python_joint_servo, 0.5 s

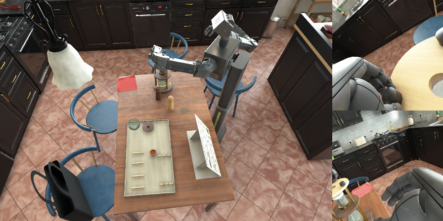R joints -49 43 67 130 120 -67 22, 301 -342 448, 8 86 -50, 100 -9 0, 27, tips 13 20 105, 18 59 106, 3 59 106, -11 60 102, -23 61 92. L joints 110 38 -125 99 80 -35 38, 577 124 345, -2 2 -100, -86 51 2, 17, tips 14 -24 104, 20 -55 105, 4 -53 104, -8 -34 52, -17 -33 47. Torso joints 862. Base. Camera -268 1220 1516, 32 -49 -81, -84 -55 0
right.servo_j([-0.852, 0.749, 1.174, 2.266, 2.096, -1.172, 0.384])
right.gripper.move(0.027)
right.move_thumb(0.013, 0.020, 0.105)
right.move_index(0.018, 0.059, 0.106)
right.move_middle(0.003, 0.059, 0.106)
right.move_ring(-0.011, 0.060, 0.102)
right.move_little(-0.023, 0.061, 0.092)
left.servo_j([1.927, 0.658, -2.188, 1.721, 1.405, -0.608, 0.661])
left.gripper.move(0.017)
left.move_thumb(0.014, -0.024, 0.104)
left.move_index(0.020, -0.055, 0.105)
left.move_middle(0.004, -0.053, 0.104)
left.move_ring(-0.008, -0.034, 0.052)
left.move_little(-0.017, -0.033, 0.047)
torso.move(0.862)
base.move(0.000, 0.000, 0.000)

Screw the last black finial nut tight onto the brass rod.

right.servo_j([-0.853, 0.748, 1.174, 2.266, 2.096, -1.172, 0.383])
right.move_ring(-0.011, 0.059, 0.102)
left.servo_j([1.581, 0.614, -1.719, 1.237, 2.193, -1.105, -1.124])
left.gripper.move(0.002)
left.move_thumb(0.012, -0.032, 0.102)
left.move_index(0.019, -0.048, 0.104)
left.move_middle(0.005, -0.051, 0.104)
left.move_ring(-0.008, -0.034, 0.049)
left.move_little(-0.018, -0.034, 0.045)
